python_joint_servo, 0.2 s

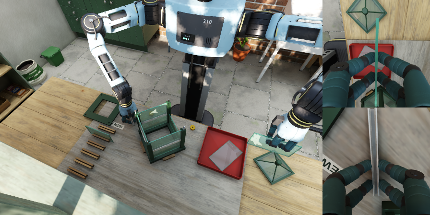R joints 94 50 -126 103 -95 58 102, 443 -238 32, 0 0 -100, -67 74 0, 5, tips 19 -12 130, 19 9 130, -19 10 130, -19 -11 130. L joints 124 64 -123 94 -76 88 24, 486 365 260, 0 0 -100, 100 -4 0, 0, tips 19 6 130, 19 -6 130, -19 -6 131, -19 6 131. Torso joints 771. Camera 846 125 810, -54 -25 -80, -35 93 -5
right.servo_j([1.649, 0.866, -2.195, 1.801, -1.659, 1.005, 1.775])
right.gripper.move(0.005)
right.move_thumb(0.019, -0.012, 0.130)
right.move_index(0.019, 0.009, 0.130)
right.move_middle(-0.019, 0.010, 0.130)
right.move_ring(-0.019, -0.011, 0.130)
left.servo_j([2.168, 1.117, -2.139, 1.645, -1.326, 1.530, 0.413])
left.gripper.move(0.000)
left.move_thumb(0.019, 0.006, 0.130)
left.move_index(0.019, -0.006, 0.130)
left.move_middle(-0.019, -0.006, 0.131)
left.move_ring(-0.019, 0.006, 0.131)
torso.move(0.771)

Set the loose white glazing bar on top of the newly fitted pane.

right.servo_j([1.755, 0.931, -2.156, 1.885, -1.602, 1.118, 1.760])
right.gripper.move(0.000)
right.move_thumb(0.019, 0.001, 0.124)
right.move_index(0.019, -0.012, 0.119)
right.move_middle(-0.019, -0.012, 0.119)
right.move_ring(-0.019, 0.010, 0.119)
left.servo_j([2.169, 1.118, -2.138, 1.646, -1.326, 1.531, 0.414])
left.move_thumb(0.020, -0.014, 0.119)
left.move_index(0.018, 0.027, 0.104)
left.move_middle(-0.020, 0.029, 0.105)
left.move_ring(-0.020, -0.031, 0.101)
